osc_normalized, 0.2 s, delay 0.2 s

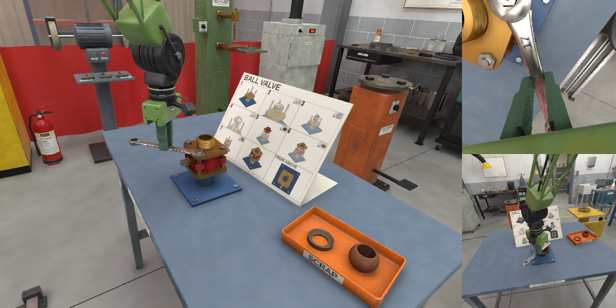R 751 75 129, 0 0 -100, -96 -28 0, 17. Base. Camera 291 -389 466, 76 44 -48, 52 -85 5

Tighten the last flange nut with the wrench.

[-0.030, 0.045, 0.008, 0.000, 0.000, 0.000, 1.00, 0.000, 0.000, 0.000]
